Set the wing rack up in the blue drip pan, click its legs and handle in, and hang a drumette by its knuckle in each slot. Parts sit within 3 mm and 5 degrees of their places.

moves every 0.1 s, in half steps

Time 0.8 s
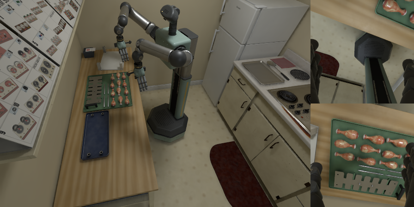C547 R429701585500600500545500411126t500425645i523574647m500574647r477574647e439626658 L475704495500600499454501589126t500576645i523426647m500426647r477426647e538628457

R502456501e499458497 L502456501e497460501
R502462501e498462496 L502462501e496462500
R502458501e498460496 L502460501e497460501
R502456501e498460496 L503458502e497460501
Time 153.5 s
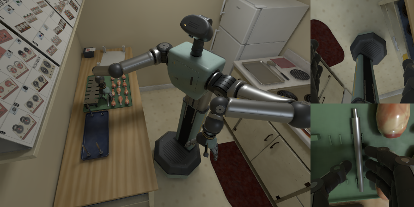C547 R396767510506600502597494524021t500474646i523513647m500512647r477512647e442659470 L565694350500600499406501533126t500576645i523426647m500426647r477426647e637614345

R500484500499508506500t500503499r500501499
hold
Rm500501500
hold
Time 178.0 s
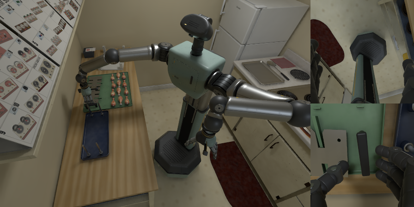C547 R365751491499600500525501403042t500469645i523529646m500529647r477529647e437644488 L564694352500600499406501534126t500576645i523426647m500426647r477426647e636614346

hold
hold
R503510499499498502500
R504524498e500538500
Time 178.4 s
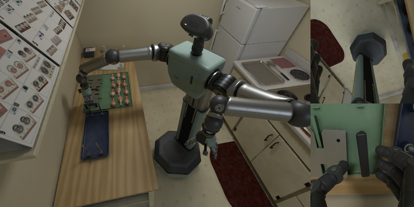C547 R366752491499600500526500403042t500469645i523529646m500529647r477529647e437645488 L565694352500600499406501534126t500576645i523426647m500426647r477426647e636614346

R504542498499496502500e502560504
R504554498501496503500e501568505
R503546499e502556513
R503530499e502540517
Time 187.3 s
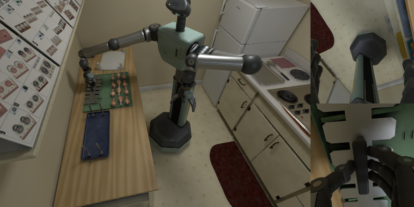C547 R353758549501600501599499515014t500482645i523514646m500514646r477514646e422664565 L550694428500600499406501533126t500576645i523426647m500426647r477426647e622614423

R506500501t500520491i500490496m500487494
R506504501
R506506501
R504508500
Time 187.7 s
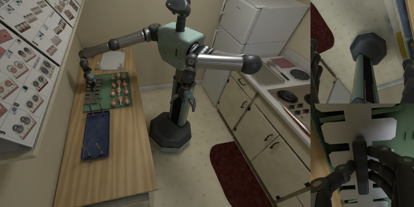C547 R353760549501600501599499515014t500482645i523514646m500514646r477514646e422665565 L550694428500600499406501533126t500576645i523426647m500426647r477426647e622614423

R504506500
R504504500
hold
hold
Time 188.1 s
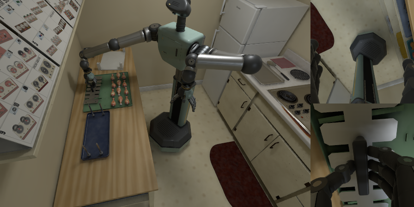C547 R353760549501600501599499515014t500482645i523515646m500514646r477514646e422666566 L550694428500600499406501533126t500576645i523426647m500426647r477426647e622614423

hold
hold
R505494499e501496491
R505486499e500484479
R505466499e501466462
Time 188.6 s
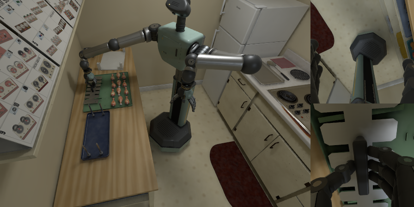C547 R353760549501600501599499515014t500482645i523515646m500514646r477514646e423664564 L550694428500600499406501533126t500576645i523426647m500426647r477426647e622614423

R506446501e501456459
R506442501e502460469
R508448502e501472482
R506466501e501486494
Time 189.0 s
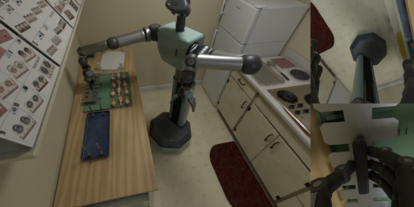C547 R353751549501600501599499515014t500482645i523515646m500514646r477515647e423656556 L550694428500600499406501533126t500576645i523426647m500426647r477426647e622614423

Re498496503
hold
hold
R505492503
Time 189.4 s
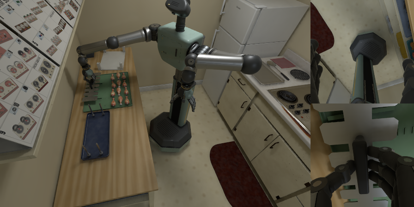C547 R353750549501600501599499515014t500482645i523515646m500514646r477515647e423656556 L550694428500600499406501533126t500576645i523426647m500426647r477426647e622614423

hold
hold
hold
hold
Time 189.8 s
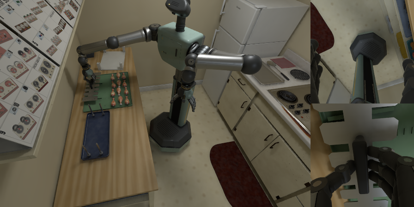C547 R353750549501600501599499515014t500482645i523515646m500514646r477515647e423655556 L550694428500600499406501533126t500576645i523426647m500426647r477426647e622614423

Re498496503
R506494501e499482495
R507494500t500520492r500488495e501474491
Re499470495
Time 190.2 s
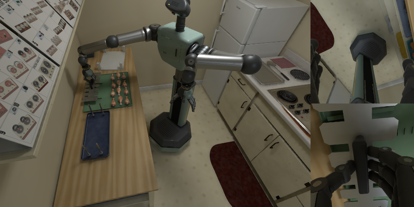C547 R353750549501600501599499515014t500482645i523515646m500514646r477515647e424652554 L550694428500600499406501533126t500576645i523426647m500426647r477426647e622614423

R507492500500498500500e497466498
R507492500e497466501
Re499464506
R511490497
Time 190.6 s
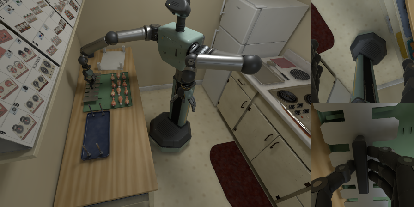C547 R353750549501600501599499515015t500482645i523515646m500514646r477514647e423644554 L550694428500600499406501533126t500576645i523426647m500426647r477426647e622614423

R524482491498502499500
R545470482498504499500
R569454473497508501500e540444426
R587440465499510502500e554434414
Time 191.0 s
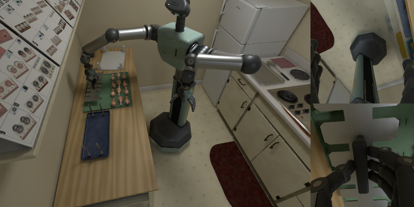C547 R361745546501600500599499512015t500482645i523514646m500514646r477514647e428635544 L549694429501600499406501533126t500576645i523426647m500426647r477426647e622614423

R594436464500512500500e561430422
R594438464498512499500e562432436
R593440466498510499500e567436444
R589442466498510499500e569440452
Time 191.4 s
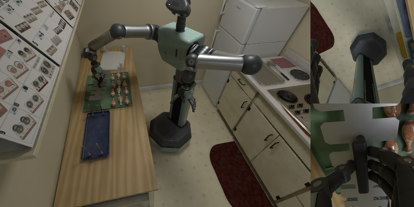C547 R381733538500600499600500504015t500482645i523514646m500514646r477514647e443620528 L550694428500600499406501533126t500576645i523426647m500426647r477426647e622614423

R592440465497510498500e572442458
R592440465497510498500e575444465
R589442466498510499500e577448470
R575450469498510499500e568458479
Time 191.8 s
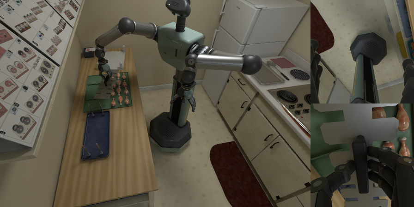C547 R400722530500600496600500496015t500482645i523514646m500514646r477514647e461607519 L550694428500600499406501533126t500576645i523426647m500426647r477426647e622614423

R555462481498508499500e549472487
R531478490i500491497e526484494
R510490499e506494501
Re496500502
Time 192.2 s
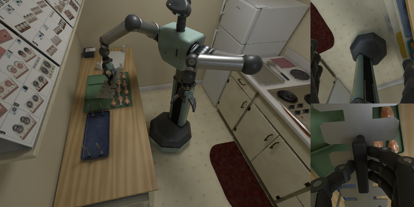C547 R408717526500600496600500492015t500482645i523515646m500514646r477514647e469603516 L550694428500600499406500533126t500576645i523426647m500426647r477426647e622614423

R500494504
hold
hold
hold
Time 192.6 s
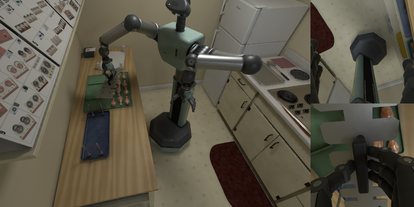C547 R408717526501600496600499492015t500482645i523515646m500514646r477514647e469603516 L550694428500600499406501533126t500576645i523426647m500426647r477426647e622614423

hold
hold
Re493494508
Re488480521
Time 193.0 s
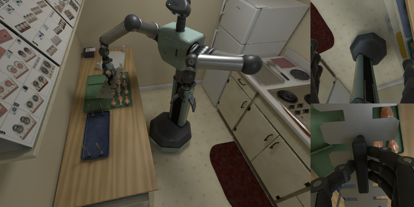C547 R408717526501600496600499492015t500482645i523515646m500514646r477514647e469602517 L550694428500600499406501533126t500576645i523426647m500426647r477426647e622614423

R501494503e484468532
Re484468537
Re489480524
hold
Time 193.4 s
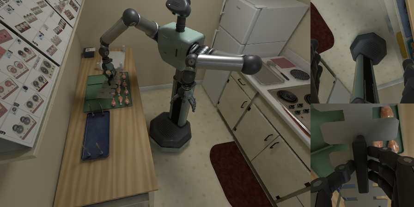C547 R408717526501600496600499492015t500482645i523515646m500514646r477514647e466596523 L550694428500600499406501533126t500576645i523426647m500426647r477426647e622614423

R502494501
hold
hold
hold
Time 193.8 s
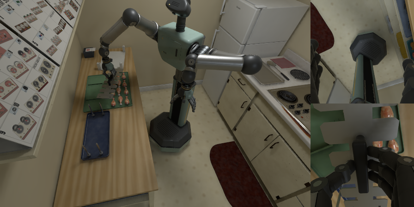C547 R408717526500600496600499492014t500482645i523515646m500514646r477514647e466596523 L550694428500600499406501533126t500576645i523426647m500426647r477426647e622614423

B502504500
B507512500
B513523499
B519533499
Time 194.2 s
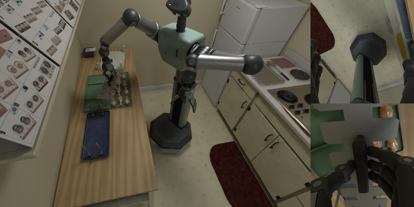C547 R409717522501600495600499492014t500482645i523515646m500514646r477514647e468596517 L551693424500600498406501533126t500576645i523426647m500426647r477426647e623614418

B524542500
B528550500
B530554499
B532556499
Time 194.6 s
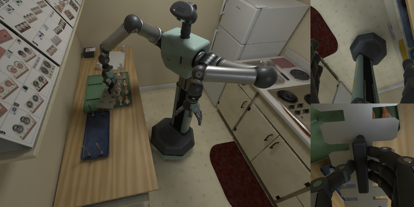C547 R414717498501600496600499492015t500482645i523515646m500514646r477514647e473597494 L556694399500600499406501533126t500576645i523426647m500426647r477426647e628614394

B531555499
B530553499
B528549499
B523541500
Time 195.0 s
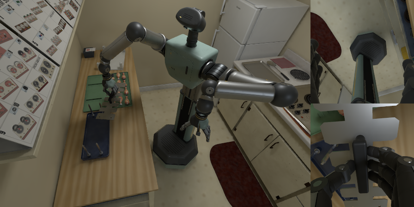C547 R420717472500600496600499491014t500482645i523515646m500514646r477514647e478596469 L562694373500600499406500533126t500576645i523426647m500426647r477426647e633614368

B518533500
B514524500
B507512500
hold
